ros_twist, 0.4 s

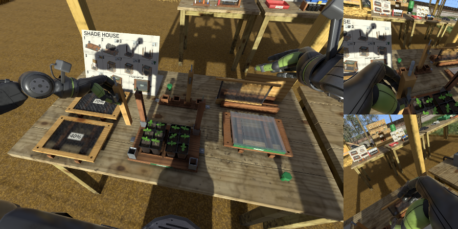R 524 -167 367, 57 58 -58, 71 -70 1, 43, tips 16 18 124, 21 75 125, 4 76 126, -13 76 122, -28 78 109. L 454 270 222, 3 -70 -71, -100 -3 -1, 17, tips 15 -31 124, 21 -62 125, 4 -63 125, -13 -57 122, -28 -59 109. Base. Head 11 50. Camera 98 16 607, 63 12 -76, 19 -98 0

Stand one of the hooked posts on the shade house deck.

right_twist: {linear: {x: 0.001, y: -0.001, z: 0.000}, angular: {x: 0.00, y: 0.00, z: 0.00}}
right_gripper: {position: 0.043}
right_thumb: {thumb_x: 0.000, thumb_y: 0.000, thumb_z: 0.000}
right_index: {index_x: 0.000, index_y: 0.000, index_z: 0.000}
right_middle: {middle_x: 0.000, middle_y: 0.000, middle_z: 0.000}
right_ring: {ring_x: 0.000, ring_y: 0.000, ring_z: 0.000}
right_little: {little_x: 0.000, little_y: 0.000, little_z: 0.000}
left_twist: {linear: {x: -0.204, y: -0.079, z: -0.027}, angular: {x: 0.01, y: -0.01, z: 0.01}}
left_gripper: {position: 0.002}
left_thumb: {thumb_x: 0.000, thumb_y: 0.000, thumb_z: 0.000}
left_index: {index_x: 0.000, index_y: 0.000, index_z: 0.000}
left_middle: {middle_x: 0.000, middle_y: 0.000, middle_z: 0.000}
left_ring: {ring_x: 0.000, ring_y: 0.000, ring_z: 0.000}
left_little: {little_x: 0.000, little_y: 0.000, little_z: 0.000}
cmd_vel: {linear: {x: 0.000, y: 0.000}, angular: {z: 0.000}}
head: {pan: 0.00, tilt: 0.00}
